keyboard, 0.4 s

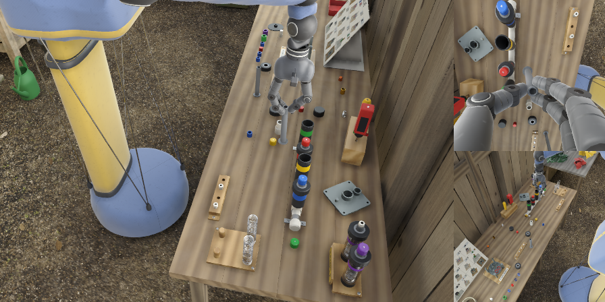R 184 724 927, -3 100 1, -98 -3 20, 5, tips 0 -14 176, 15 14 178, -15 13 178. Base. Camera 1019, 0 70 71, 100 0 0

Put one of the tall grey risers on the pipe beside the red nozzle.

> d60 r35 w46 x5
